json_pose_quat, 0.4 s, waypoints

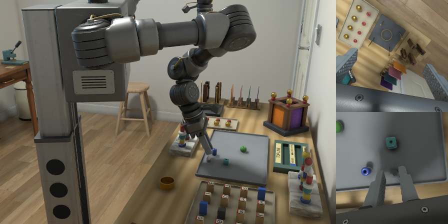R 398 -113 53, 40 -10 -91, -25 -97 0, 23. L 447 380 334, 0 0 -100, 0 100 0, 110. Camera 200 -1146 592, 6 93 -36, 100 -6 0
{"right": {"position": [0.398, -0.113, 0.053], "rotation": [0.026, 0.970, -0.124, 0.208], "gripper": 0.023}, "left": {"position": [0.447, 0.380, 0.334], "rotation": [0.000, 0.001, 1.000, 0.000], "gripper": 0.110}}

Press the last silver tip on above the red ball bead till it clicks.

{"right": {"position": [0.398, -0.113, 0.024], "rotation": [0.026, 0.970, -0.124, 0.207]}, "left": {"position": [0.447, 0.380, 0.333]}}
